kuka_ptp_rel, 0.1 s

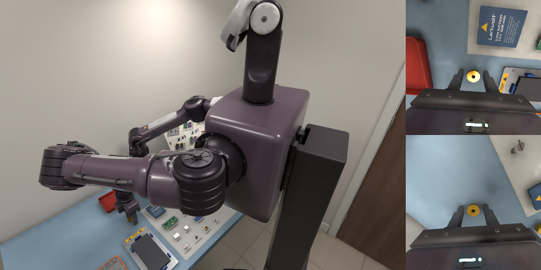R joints 76 -1 -110 43 -66 4 90, 566 -35 14, 0 0 -100, -74 67 0, 45. L joints 89 22 -128 84 -51 2 -129, 485 135 14, 0 0 -100, -98 21 0, 45. Torso joints 844. Base. Camera -94 476 774, 46 -72 -51, -85 -53 -1

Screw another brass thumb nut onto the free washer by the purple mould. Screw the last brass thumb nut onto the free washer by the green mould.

R: PTP_REL {A1 -0.02, A2 -0.16, A3 -0.06, A4 -0.31, A5 -0.04, A6 0.19, A7 -0.16}
R: GRIP(20.2)
L: PTP_REL {A1 0.03, A2 0.14, A3 -0.03, A4 0.11, A5 0.04, A6 0.04, A7 -0.07}
L: GRIP(20.5)
